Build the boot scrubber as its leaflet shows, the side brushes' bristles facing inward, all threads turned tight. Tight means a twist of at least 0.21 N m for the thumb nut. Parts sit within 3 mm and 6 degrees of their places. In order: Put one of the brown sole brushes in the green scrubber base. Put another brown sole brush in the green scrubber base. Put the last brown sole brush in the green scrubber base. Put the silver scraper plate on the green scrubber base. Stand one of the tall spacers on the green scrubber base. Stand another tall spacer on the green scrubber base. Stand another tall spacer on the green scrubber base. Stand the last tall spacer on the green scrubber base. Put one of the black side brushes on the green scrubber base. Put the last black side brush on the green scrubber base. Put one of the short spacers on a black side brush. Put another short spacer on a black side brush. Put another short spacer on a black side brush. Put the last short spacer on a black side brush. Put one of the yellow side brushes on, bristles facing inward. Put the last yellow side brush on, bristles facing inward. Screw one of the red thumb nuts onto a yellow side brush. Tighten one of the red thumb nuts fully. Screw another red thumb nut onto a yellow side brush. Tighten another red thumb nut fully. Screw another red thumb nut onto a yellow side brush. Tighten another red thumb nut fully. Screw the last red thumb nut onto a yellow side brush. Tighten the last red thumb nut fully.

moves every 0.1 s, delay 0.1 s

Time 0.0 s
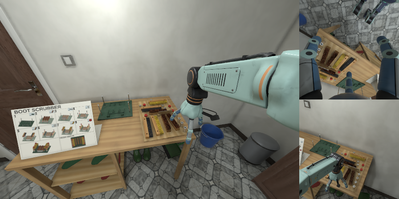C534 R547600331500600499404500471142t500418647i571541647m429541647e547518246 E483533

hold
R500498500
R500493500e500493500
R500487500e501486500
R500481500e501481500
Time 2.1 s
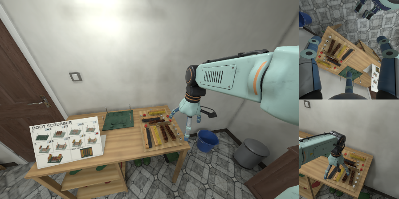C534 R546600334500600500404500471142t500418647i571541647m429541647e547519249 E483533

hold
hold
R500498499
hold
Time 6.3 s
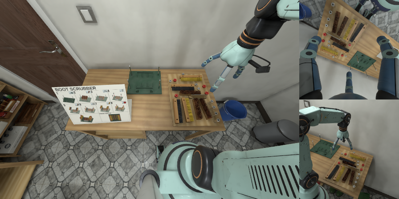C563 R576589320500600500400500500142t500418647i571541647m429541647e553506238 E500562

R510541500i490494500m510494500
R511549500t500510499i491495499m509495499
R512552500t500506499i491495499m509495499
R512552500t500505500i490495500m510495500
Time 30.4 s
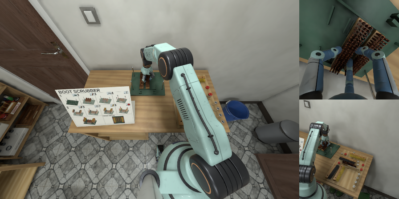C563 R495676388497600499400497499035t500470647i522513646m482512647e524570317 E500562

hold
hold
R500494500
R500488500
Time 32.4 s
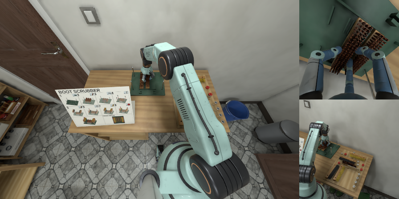C563 R495674388497600500400497499035t500470647i522513646m482512647e525569317 E500562

hold
hold
hold
R500504499
R500508499
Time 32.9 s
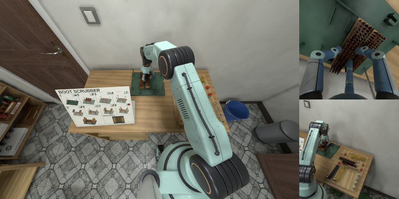C563 R495673388497600500400497499035t500470647i522513646m482512647e525568317 E500562

R500508500
R500506501
R500504500
hold
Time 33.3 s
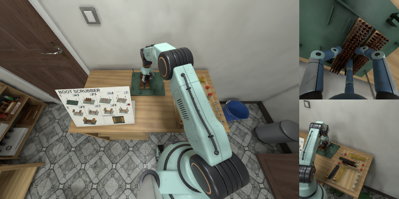C563 R495676388497600500400497499035t500470647i522513646m482512647e524570317 E500562

hold
hold
R500493500
R500488500
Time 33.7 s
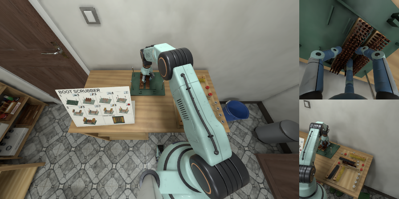C563 R495676388497600500400497499035t500470647i522513646m482512647e524570317 E500562

R500490500
hold
hold
hold
R500504500499499499500
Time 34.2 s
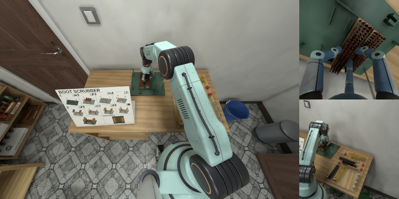C563 R495673388497600500400497499035t500470647i522513646m482512647e525568317 E500562

R500507500
R500508501
R500507500
R500504500
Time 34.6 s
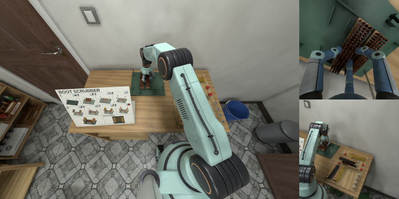C563 R495675388498600499400498499035t500470647i522513646m482512647e524570317 E500562

hold
hold
R500493500
R500488500
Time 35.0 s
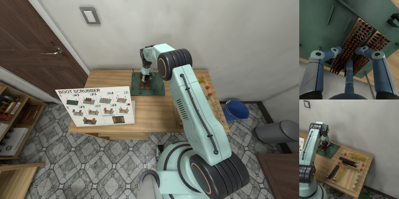C563 R495676388498600499400498499035t500470647i522513646m482512647e524571318 E500562

R500491500
hold
hold
R501503500500501501500
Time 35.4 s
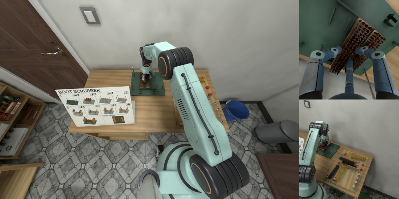C563 R495673388498600499400498499035t500470647i522513646m482512647e524569317 E500562

R501506499
R501507499500500501500
R500506500
R500504500
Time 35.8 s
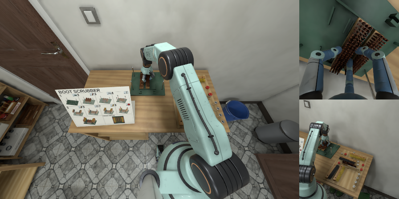C563 R496675388497600499400497499035t500470647i522513646m482512647e525569317 E500562

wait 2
Rt500506498i501498500m501496499
Rt500502500i500499500m500498500
Rt500499500i501501500m499500500
Rt500497500i503502500m497501500
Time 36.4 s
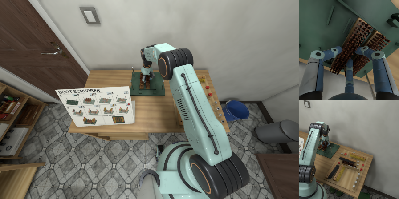C563 R496676388496600499400496499035t500470647i522513646m482512647e525570318 E500562

Rm497501500
Rt500498500
Rt500498500i503501500m494503500
R501500500t500500499m491504499
